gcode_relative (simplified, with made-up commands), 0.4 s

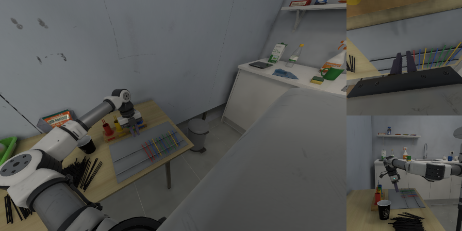R 698 -181 74, -25 2 -97, -9 -100 1, 13. Base. Camera 234 -56 569, 58 -50 -64, -66 -75 0

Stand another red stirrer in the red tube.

G91 G1 X-11.6 Y-2.4 Z-16.4 A0.6 B9.0 C-0.4 S13.0
